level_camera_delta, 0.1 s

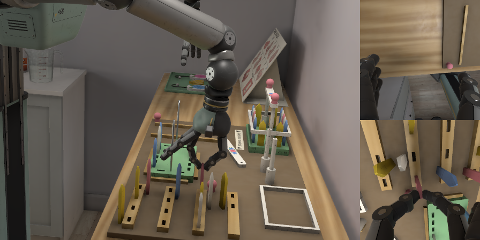R 93 524 1220, -11 99 1, -99 -11 8, 1, tips 0 -9 144, 23 100 132, 0 10 146, -23 96 135. L 58 403 1909, 0 100 0, -24 0 -97, 126, tips 0 76 145, 23 -74 147, 0 -74 147, -23 -74 147. Base. Camera 631, 2 32 95, 100 -7 0

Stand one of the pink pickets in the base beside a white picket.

R499496500500500500499t500512494i500494505m500479490r500496503 L500500500500500500500 B500500500
